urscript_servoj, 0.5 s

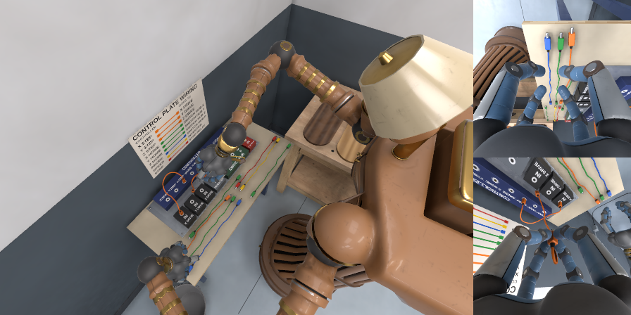R joints 16 106 -91 116 78 -69 21, 595 179 347, 37 30 -88, 4 94 34, 9, tips 0 -15 178, 16 1 178, 0 14 178, -13 0 178. L joints 90 78 -97 110 94 -83 -120, 519 480 129, -3 -31 -95, 77 61 -22, 42, tips 0 31 178, 32 0 179, 0 -31 178, -31 0 179. Torso joints 394. Base. Camera 230 510 1221, 28 -46 -84, -86 -50 -1
servoj([0.2834, 1.8528, -1.5915, 2.0207, 1.3528, -1.1970, 0.3728]) # right
rq_move(243) # right
set_thumb([0.000, -0.015, 0.178]) # right
set_index([0.016, 0.001, 0.178]) # right
set_middle([0.000, 0.014, 0.178]) # right
set_ring([-0.013, 0.000, 0.178]) # right
servoj([1.5661, 1.3651, -1.6862, 1.9277, 1.6362, -1.4471, -2.0944]) # left
rq_move(200) # left
set_thumb([0.000, 0.031, 0.178]) # left
set_index([0.032, 0.000, 0.179]) # left
set_middle([0.000, -0.031, 0.178]) # left
set_ring([-0.031, 0.000, 0.179]) # left
set_torso([0.394])
set_base([0.000, 0.000, 0.0000])

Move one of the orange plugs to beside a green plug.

servoj([0.4391, 1.8311, -1.4712, 2.1074, 1.4954, -1.1180, -0.0339]) # right
rq_move(255) # right
set_thumb([0.000, 0.015, 0.157]) # right
set_index([-0.026, 0.000, 0.144]) # right
set_middle([0.000, -0.027, 0.144]) # right
set_ring([0.030, 0.000, 0.142]) # right
servoj([1.5668, 1.3653, -1.6860, 1.9299, 1.6360, -1.4473, -2.0927]) # left
rq_move(199) # left
set_thumb([0.000, 0.032, 0.179]) # left
set_index([0.031, 0.000, 0.179]) # left
set_ring([-0.031, 0.001, 0.179]) # left
